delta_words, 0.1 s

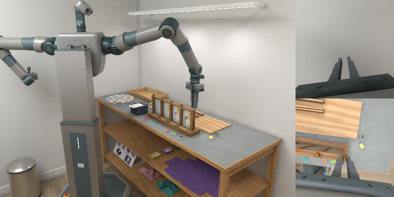R 310 562 1617, 0 100 0, 57 0 -82, 17. L -1056 415 2168, -36 -4 93, 93 1 36, 22. Base. Camera 774, -1 30 96, 100 2 0

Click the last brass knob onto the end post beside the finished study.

R left 1 down 5 close 17 L right 0 tipaway 0 B500500500
